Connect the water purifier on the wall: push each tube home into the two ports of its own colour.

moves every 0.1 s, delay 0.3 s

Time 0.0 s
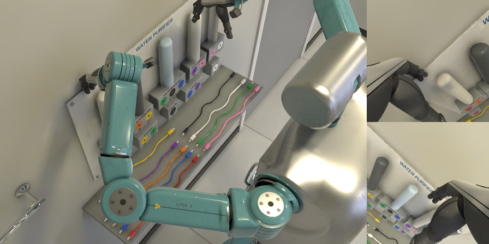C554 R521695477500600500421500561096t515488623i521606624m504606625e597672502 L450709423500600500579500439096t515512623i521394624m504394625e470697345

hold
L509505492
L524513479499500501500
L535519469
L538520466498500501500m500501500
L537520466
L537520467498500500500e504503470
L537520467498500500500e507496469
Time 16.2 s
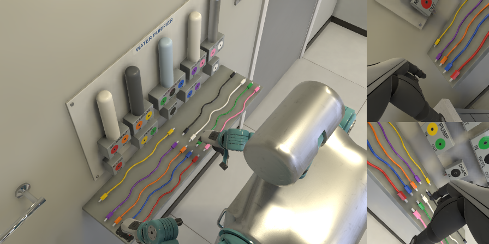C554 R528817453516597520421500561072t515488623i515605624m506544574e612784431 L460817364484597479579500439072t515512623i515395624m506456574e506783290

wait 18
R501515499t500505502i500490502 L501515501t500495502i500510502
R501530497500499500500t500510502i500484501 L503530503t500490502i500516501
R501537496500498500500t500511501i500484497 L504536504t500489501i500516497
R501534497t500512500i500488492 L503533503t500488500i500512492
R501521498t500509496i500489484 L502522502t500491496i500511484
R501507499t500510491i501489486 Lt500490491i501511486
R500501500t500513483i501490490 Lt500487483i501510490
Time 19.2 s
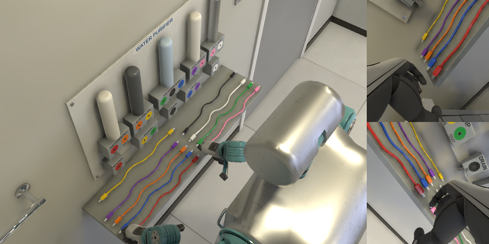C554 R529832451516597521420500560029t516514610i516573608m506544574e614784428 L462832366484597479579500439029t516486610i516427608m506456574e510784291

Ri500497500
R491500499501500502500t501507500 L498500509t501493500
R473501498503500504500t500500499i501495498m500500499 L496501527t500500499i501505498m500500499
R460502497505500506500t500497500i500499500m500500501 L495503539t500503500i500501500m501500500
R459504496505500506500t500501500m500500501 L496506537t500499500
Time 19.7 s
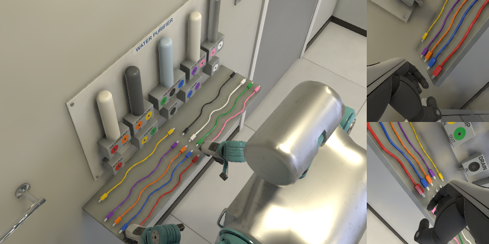C554 R529832451516597521420500560010t517528606i518563608m506544574e614784428 L462832366484597479580500440010t517472606i518437608m506456574e511784291

R470506497504499505500t501506498i501494498m500500499 L498508524t501493498i501506498m500500499
R485509498502499503500t500501500i500501500m501500500 L500511511t500499500i500500501m500500501
R495512499t500501499i500499499m501500500 L500512503t500499500i500501500m499500500
R499514499t500499501i499504501m500500501 L500512500i499496501m500500501
R500511500 L500509499i499498501
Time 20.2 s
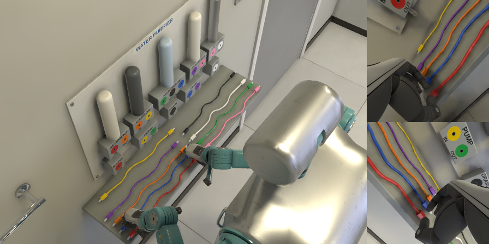C554 R512834450507596527420489559006t518531606i518560608m506544574e602787424 L460835381485596479580499440006t518469606i518439607m507456574e509787306

R501506500 L500505499
hold
hold
hold
hold
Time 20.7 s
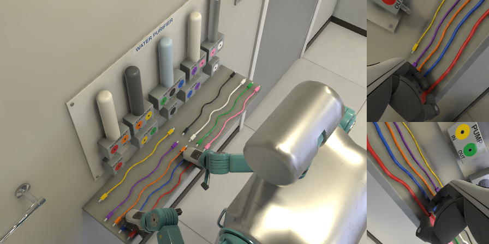C554 R511839450506596528420488559006t518532606i518561607m506544574e600787423 L460840381484597479580500440005t518468606i518439608m506456574e509787307

R500500501498500497500t500502500i500498500 Lt500498501i500502500
R499501501497500495500t500505500i501496500e491499507 Lt500495500i501505500
R498501501496500493500i501496500
R499501501496500493500i501495500 L500500501499500501500i501505500
R500501500497500495500i500496500 Li500505500
R500500500i500496500 L501499500t500504500i500505500
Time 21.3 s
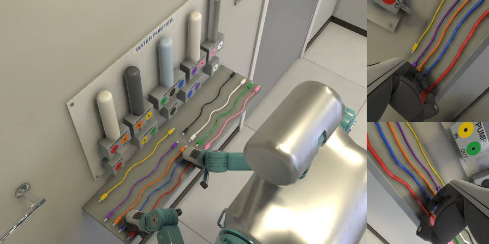C554 R511839450511596525420493559002t518535606i518560608m506543574e599787424 L460840381484597479580500440001t518465606i518441608m506456574e509787307

R501496499499500500500t499501500i500495500 L502495499i501505499
R502491499t500497500 L502490498501500499500i501506499
R503488498i501495499 L502487498i501505498
R503488498i501494499 L503488497i500501499e497499495
R502492499i501495499 L502493498t500495498i501503497m500500499
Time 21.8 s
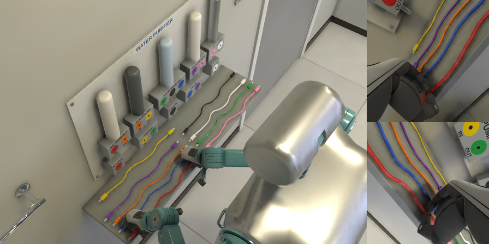C554 R511838449516596521419500559000t518536607i519555608m506543574e596787425 L460838381484596478580500440000t518467606i519447608m506456574e510787307

Ri500497499 Lm500500497
Rt500506498i501496497m500500499
Rm500500497 Lt500496499i500504498m500500497
Li500505497m500500497
Rt500506498i501495497m500500497 Lt500495498i501506497m500500497
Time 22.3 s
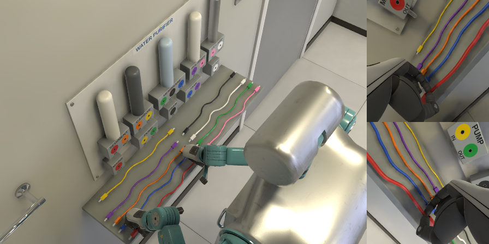C554 R512834449516596521419500559000t518533607i519551609m506543574e598787426 L461834380484597479580500440000t518465606i520449608m506456573e509787305

Rt500506497i501494496m500500497 Lt500494498i501507496m500500497
Rt500507497m500500497 Lt500494497m500500497
Ri500493495m500500497 Lt500493497i501508495m500500497
Rt499508496m500500497 Lm500500497
Rm500500497 Lm500500497
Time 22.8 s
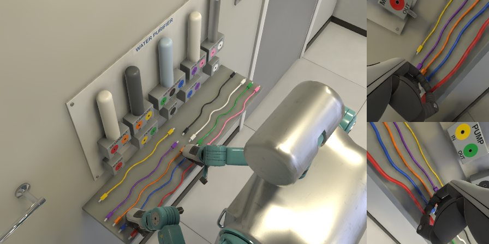C554 R512834449516596521419500559000t519535607i520551609m506544570e597787426 L461834380484597479580500440000t518465606i519449608m507456568e509787305

Rm500500497 Lt501492497
R500498499499499501500m500500497 L500498500500502500500t500492496m500499498
R499493493500492502500t500508496i502492495m500501498 L500493498500508500500i502509494
R498488487501486502500m500501498 L501488496500514500500t501491496
R497485484501482503500 L502485495500518500500
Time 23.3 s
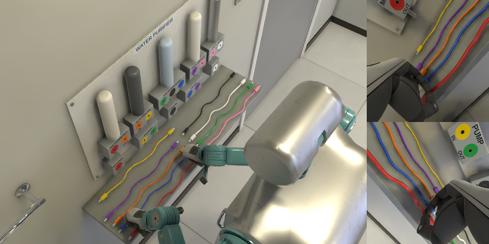C554 R512834449516596521419500559000t519535607i519551608m506544565e597787426 L461834380484597479580500440000t518465606i519449608m507456564e509787305

R496485483500482503500t500509495 L502484494500518500500i502510494
R493486481500482503500i502491494 L500480494500518500500i502510493
R490486479501482503500 L498476492500518499500t500490495
R486485476501482503500t500510495 L494469490500518499500i502511493
R482485472501482503500 L492464488500518500500t501489494i502511492
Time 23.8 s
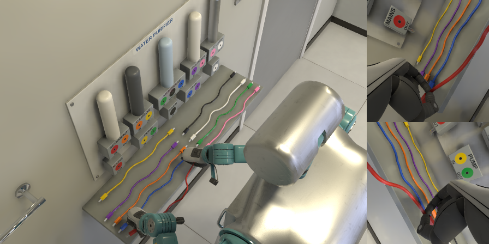C554 R510828442505597525407495535000t519535607i519551608m506545563e603786430 L462827378479596484561500420000t518465606i519449608m507455563e503784297

R478486469501482503500i502490493 L491459487500517500500t501488494i502512492
R476486468501482503500 L491457486500517499500t501486493i503513490
R476486468500482503500t500511495 L489455485500518499500t501485492i503514489
R476486467500482503500t500511494e476496507 L489455485500518500500
R476486467501482503500i502489492 L489455485500518500500
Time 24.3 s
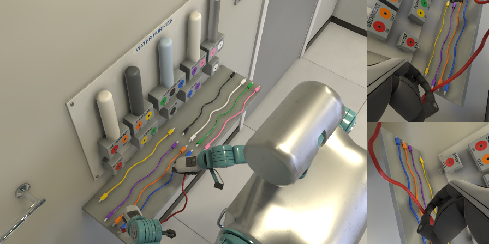C554 R500820428491596527401490503000t519535607i519551608m506545563e600785433 L458809373475596492532500405000t518464606i519450608m507455563e489774284

R476486468501482503500t500511494 L490456486500518499500
R475487469500482503500t500512494 L489457486500517499500
R475487472500481503500i503488492 L488459488500517499500
R474489481501481503500 L485466494500518499500
R472492492501482503500t501514492i503487490 L481474502500518499500
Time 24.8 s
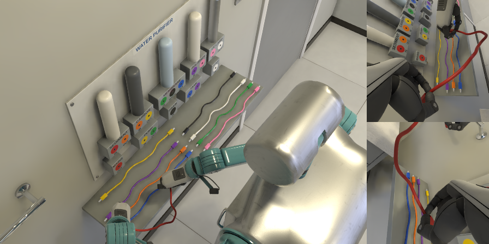C554 R487813410477595523406485470000t519536606i519551608m506545563e587783435 L453785365473596500499500400000t518464606i519450608m507455563e475754273

R470496504500482502500t501515491i503486489 L477484511500518499500
R469498513500482502500 L473492517500518500500
R469499521500482503500 L471497522500518500500
R469499524500483503500 L471499523500517500500
R470499525500486503500 L474500522500514500500
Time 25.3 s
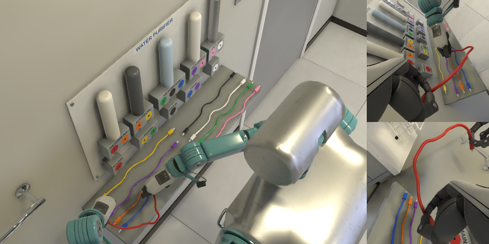C554 R472808404467593515422482440000t519536606i519551608m506545563e572776442 L443771366476597509467500406000t518464606i519450608m507455563e467744274

R473499522500490502500 L477500519500510501500
R478499518500494501500t501513493i503487491 L480500515
R482499513t500508496i502491494 L484500511
R490500507t500507497i502492495 L492500506500500500500
hold
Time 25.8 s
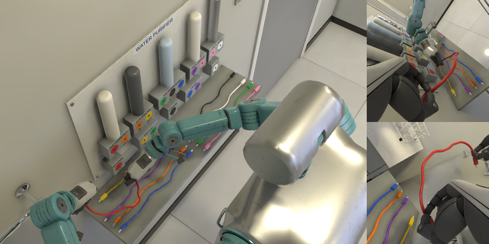C554 R456808416460591507440479423000t519536606i519551608m506545563e558762450 L429771377479597515445501417000t518464606i519450608m507455563e459747294

L500500500
hold
hold
hold
hold
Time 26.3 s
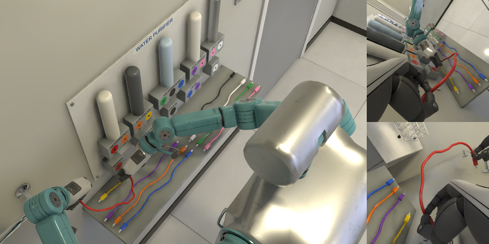C554 R452808419460591506441479422000t519536607i519551608m506545563e554760449 L426771379479597515445500417000t518464606i519450608m507455563e457746299

R500501501
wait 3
R499498499
R499497500
R498498502
R498501504
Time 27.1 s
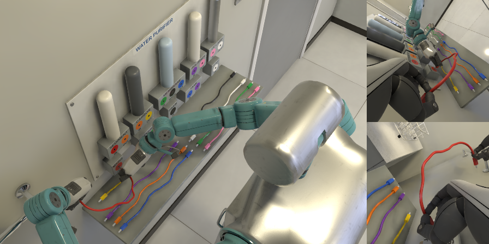C554 R452808419460591506440479422000t519536607i519551608m506545563e554760449 L426771379479597515445500417000t518464606i519450608m507455563e457746299

R497501503
R497500503
R496500506
R496501509t500509495i502491494
R496500509t500510495i502490493
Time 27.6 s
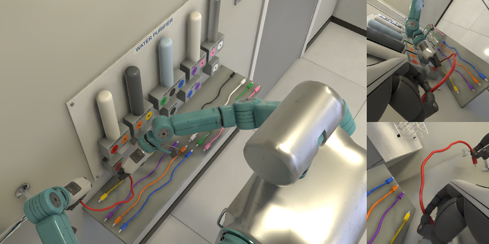C554 R451808420460591506441479422000t519536607i519551608m506545563e553759449 L426771379479597515445500417000t518464606i519450608m507455563e457746299

Rt500512494i502489492 L499500501
Rt501513493i503487491
Rt500514492i502486490
Rt501515492
R496500505501501501500i503486490
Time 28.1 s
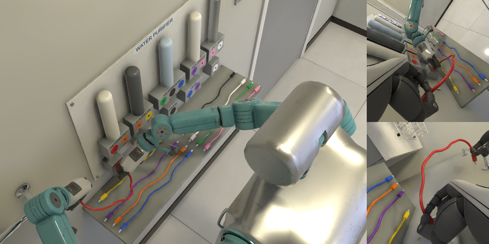C554 R451808421460591506441479422000t519536606i520551608m506545563e552759448 L426771379478597515445500417000t518464606i519450608m507455563e457746299

R495499507501502501500
R493499510501503501500
R491499512502503502500
R490498515502503502500
R489498517502504502500
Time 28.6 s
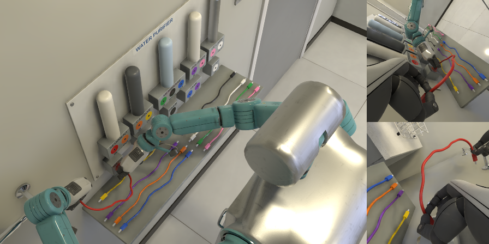C554 R451808421460591506440479423000t519536606i519551608m506545563e552759448 L426770379478597515445500417000t518464606i519450608m507455563e457746299

R489498518
R491498515501502502500
hold
hold
R494499511501502501500
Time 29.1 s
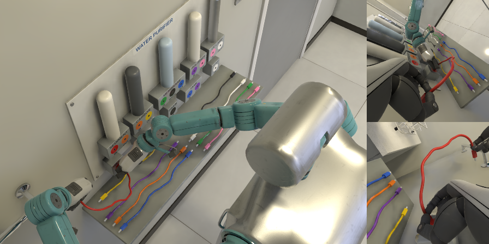C554 R450808422459591509438479425000t519536606i519551607m506545563e552759448 L427770379478596515445500417000t518464606i519450608m507455563e457746299

R497499506
R501500502
R503500499t501515492
R503500498
hold
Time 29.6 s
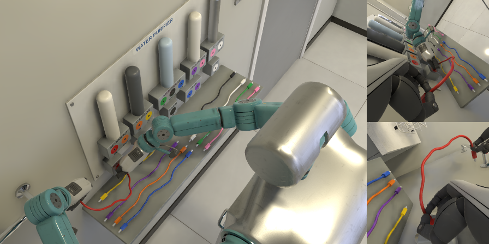C554 R450808422458590510437479425000t519536606i519551608m506545563e553760448 L426770379478596515445501417000t518464606i519450608m507455563e457746299

hold
R502501499
R502501500t500510494i502491493m500500502
R501501500t500502498i500502497m500499507
R502500500t499496500i499510499
R506494498t499494501i498511500m500499509
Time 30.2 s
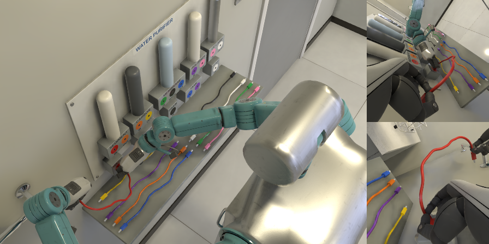C554 R450808422457590511437479425000t519536606i519551608m506545563e554760449 L426771380479597515445500417000t518464606i519450608m507455563e457746299

R511486495t499494501i498510500
R513476495t500497500i500504500
R513467495499500499500
R512458496498501498500i500499500
R513452498497501497500 L500500501
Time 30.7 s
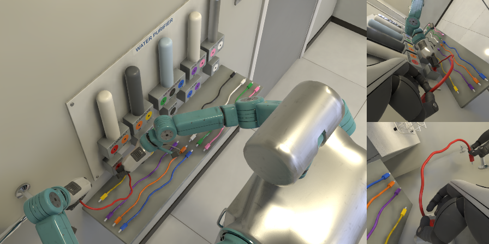C554 R452805422458590511437479425006t518532607i518562608m506543573e556760451 L426771379479597515445500417000t518464606i519450608m507455563e457746299

R513448499497500497500 L504500504
R514452502498500497500 L510501511500501501500
R518463513498500497500 L521502523
R522476526498500498500 L531502535501502501500
R525487538498501498500 L536502541501502502500
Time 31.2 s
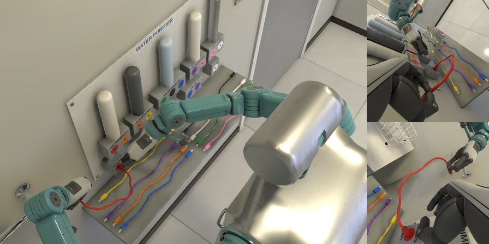C554 R459783420461592508435479427007t518531606i518563608m506543574e559755459 L426771380479597515445500417000t518464606i519450608m507455563e457746300

R527494545498501498500 L537502542501502502500
R528497547498500498500 L536502541501502501500
R528497546498500498500 L536503540501502501500t501487493i503513490
R528497546498500498500 L535503540502502501500t500491496i502509494m500499499
R527497543499500498500 L532504538502502501500t500493497i501508495
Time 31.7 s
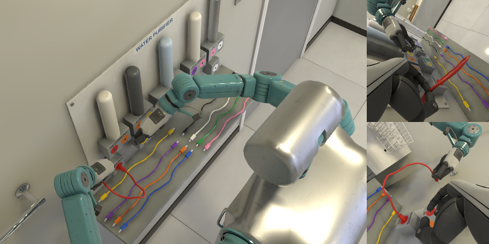C554 R471771434464593506434479428007t518531606i518563608m506543574e569749469 L441772397476596516442500418000t518464606i519450608m507455563e458750310

R518498529499500498500 L520509530501502501500i502508495
R507499512 L506515521
L496520515
L493520512
L496513507
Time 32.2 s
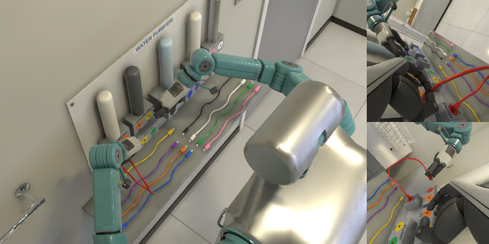C554 R485769456467594503433479429007t518531606i518563608m506543574e584746475 L458774417475595519439500420000t519464606i521449609m507454562e461754326

hold
R500500500 L500500500
hold
hold
L497498499
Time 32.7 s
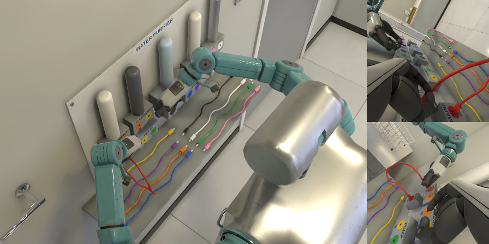C554 R485769456468595503433479429007t518531606i518563608m506543574e584745475 L456782423475595519439500421000t518464606i519449609m507454562e463755329

L495497497
L492499496
L492501497
L494501500
L496500503
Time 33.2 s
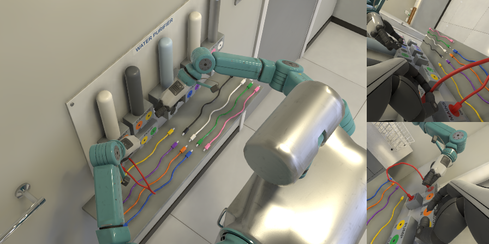C554 R485770456468595503433479429007t518531606i518563608m506543574e584745475 L455781422475595519439500421000t518464606i519449609m507454562e463755329

L497499506
L496499508t500491496i502509494
L496499507t501490495i503510493
Lt501488494i503512492
Lt501487493i503513490
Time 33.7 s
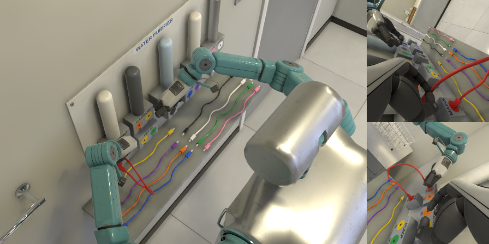C554 R485769456467595503433479429007t518531606i518563608m506543574e584745475 L453781422475595519439500421000t518464606i519449609m507454562e463754330

Lt501486492
Lt501485492i503514489
L495500503
L493500505501499501500
L491499506501498502500
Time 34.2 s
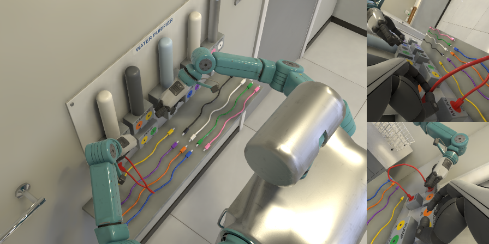C554 R485769456467595503433479429007t518531606i518563608m506543574e584745475 L452781423475595519439500421000t518464606i519450608m507454562e463754331

L489499507501497502500
L486499508501497501500
L486499508501497501500
L486498507
hold
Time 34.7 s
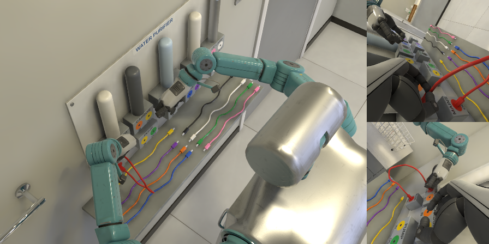C554 R486769456467594503433479429007t518531606i518563608m506543574e584745475 L451781424473594519441500419000t519464606i520450608m507454562e463754331

hold
L490498505
L495498502
L500499500
L503499498
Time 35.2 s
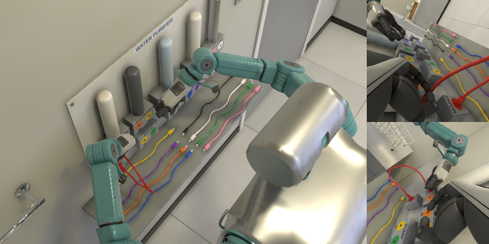C554 R486769456467594503433479429007t518531606i518563608m506543574e584745475 L451781424473594519442500418000t519464606i520450608m507454562e463754331

L504499498
hold
L503500499500500500500
hold
hold
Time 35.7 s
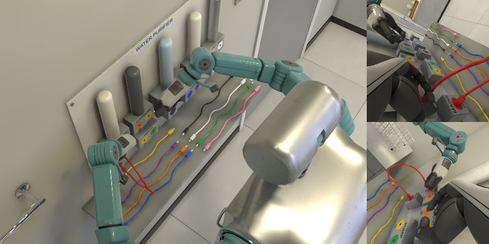C554 R485770457468595503433479429007t518531606i518563608m506543574e584745475 L451781424472594519443500418000t518464606i519450608m507454562e463755330

R508507497500506499500t500501500i500499500 Lt501487493i503512491m500501501
R516514494501512498500t500506498i501495498m500500499e522502503 L502499500t500494496i501503495m500501505
R520518492501514498500t500502499i500498499m500501500e526502502 L502499500t500502499i499492498m500503507
R519517493500514498500t500507497i501494497m500500498 Lt500505500i499488499m500501510
R518517493500513498500t500498501i500501501m500500501 L505494498t499506501i498489500
R519517493500513498500 L509488495t500502501i499495501
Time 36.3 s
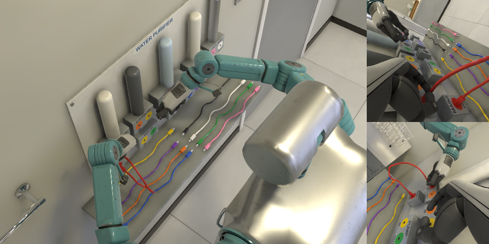C554 R488773456469595506427481434006t518532606i518562607m506543574e588746476 L451781424472594519444500417000t518464606i519449608m507455563e463755330

R519518493500514498500 L513487488500497500500m500500502
R518518493500514498500t500498501 L518489480500493499500
R518517493500514498500 L524494470500488499500
R518517493500514498500 L529497462500485499500
R518517493500514498500 L532499458500483499500
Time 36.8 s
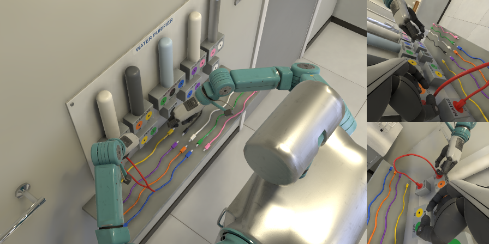C554 R498782452475596513412484455004t518533606i518561607m507543574e599749475 L455777421471594519445500417006t518468607i518438608m507456573e463755328

R518518493500514497500 L532498458500482498500
R518518493500514497500 L531499459500482498500
R518518493500513498500 L530500461500482498500
R518517493501513498500 L524505465500482499500
R518517493501514497500 L515511471499482499500
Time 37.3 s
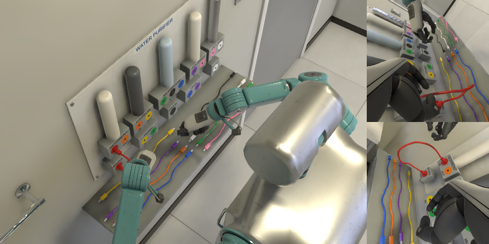C554 R508791449483597519403487479005t518532606i518561607m507543574e607755471 L470775402469594512469501405005t518468607i518438608m507457574e465761311

R518518494500514497500 L504520479499482498500
R517519495500514498500 L495526484500482498500
R516521496500513498500 L489530488500482499500
R514523498501512498500 L486532490500482499500
R512527503501512498500 L485534492500481499500
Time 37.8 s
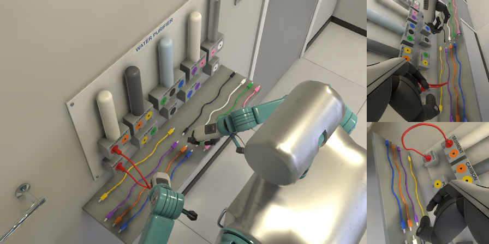C554 R518800445492597522400491503005t518532606i518561607m507543574e612762464 L479779385469595501502502400005t518468607i518438608m507457574e472767300

R510529506500511498500 L485534492500481499500
R507532509500511498500e502508491 L485534492500482499500
R505533511500511498500 L484535492500482499500
R504531510500510498500 L482536492500481499500
R503527509501511498500 L481538492500481500500
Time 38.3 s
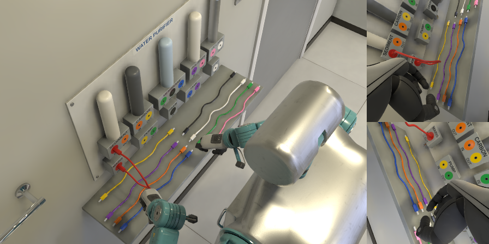C554 R525813446501597523403495526005t518532606i518561607m507543574e616768457 L473796379473596491535502406005t518468607i518438608m507457574e481772292

R501520507501512498500 L479540492500482500500
R499514506500513498500 L478542491500482499500
R497509505500513498500 L477544491501482499500
R496505503500512498500 L478542492501484499500
R497502501501508499500 L486527495500490500500
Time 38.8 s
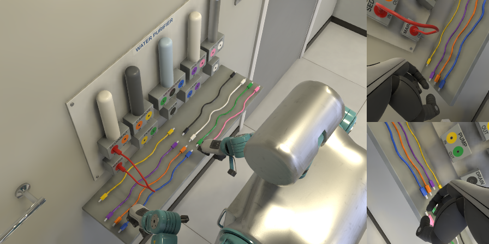C554 R528828451509597523411498545005t518532606i518561607m507543574e615773451 L463816374479596483564501423005t518468607i518438608m507457574e490777291

hold
hold
L500499500500500500500
L500500500
R490501502500500501500 L499500509503501503500
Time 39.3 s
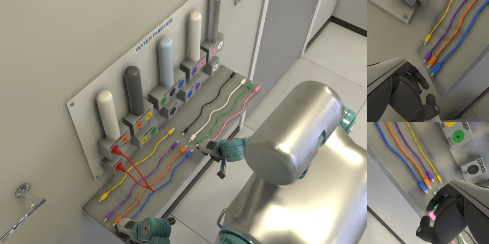C554 R527831452515597521419500559005t518532606i518561607m507543574e610777446 L455833371484597479580500440005t518468607i518438608m507457574e494780294

R472503504502500504500 L497500526507502508500
R459504506504499506500 L495501536509503511500
R454504507505499506500 L495502536508503511500
R462506506504499505500e470503496 L497505527506503509500
R475508503 L498509515504502505500
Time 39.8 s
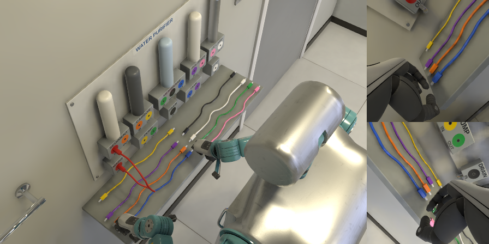C554 R519832453512597523419496559005t518532606i518561607m506543574e606779445 L454832378477596485578509439005t518468607i518438608m507457574e495781296

R487510502501500502500 L499512505
R495512501 L501513501501500500500
R499512500 L502511499499500498500
R501510500 L502507498495500494500e493498505
R501506500 L502504497491500490500e488496508
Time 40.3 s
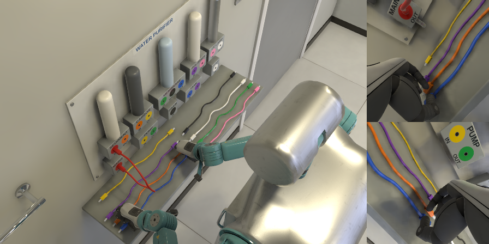C554 R504836455506596528419488558005t518532606i518561607m506543574e593781442 L452837388467594494575522437005t518468607i518438608m507457574e498784304

L503503496490500488500
R500501500 L503502497492500489500
hold
Ri499501501 L501501499498500498500
hold
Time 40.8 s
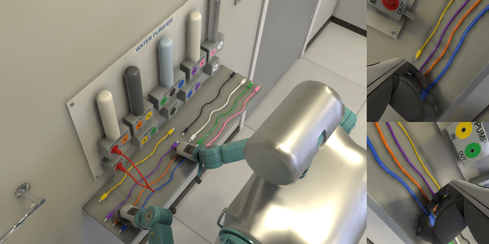C554 R504839455505596528419488558005t518532606i518561607m506543574e593781441 L454840386482597482577502436005t518468607i518438607m507457574e495783308

Li500501501
hold
R500501501499500498500t500505501i501495500 Lt500495500i501505501
R499501501498500496500
R499501501496500494500t500504500i501494499 L499501501500500501500i501505500
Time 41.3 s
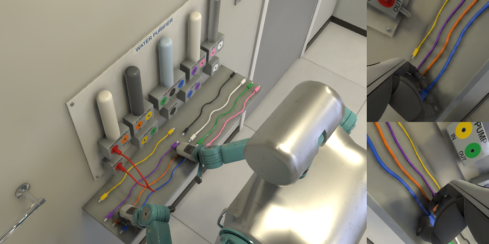C554 R504839455505596528419488558005t518532606i518562608m507543574e593781441 L454840386484597480577500436005t518468607i518438608m507457574e494782308

R499502501495500493500t500500498i500497498 L499501501499500501500i500505500
R500503500496500494500t500502497i500496497m500500498 Lt500503500i500505500
R500503500498500496500i501496498m500500497 Li500505500
R502500499t501503499m500500497 L501497499i501505500
R504495498t501503499i501496498m500500497 L502492498i501505499
